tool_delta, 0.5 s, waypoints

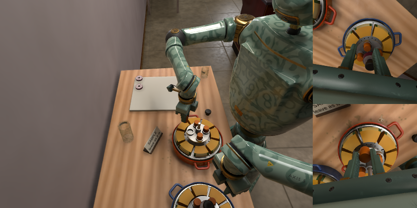R 83 687 525, 0 100 1, 49 -1 87, 24. L 172 640 213, 0 100 0, 32 0 -95, 36. Base. Camera 867, -5 75 67, 100 7 0

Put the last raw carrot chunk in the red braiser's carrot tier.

R464481527500500500497 L500500500500500500500 B500500500
